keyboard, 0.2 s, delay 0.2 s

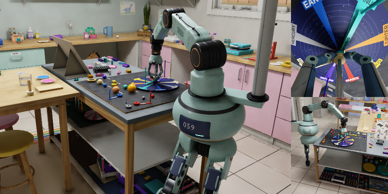R 78 502 1816, 1 100 0, -76 0 65, 28, tips 0 -22 147, 19 11 146, -19 11 147. Base. Camera 1331, 1 34 94, 100 -2 0

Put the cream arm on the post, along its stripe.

> z15 thumb 0 -4 0 index 4 1 0 middle -4 2 0
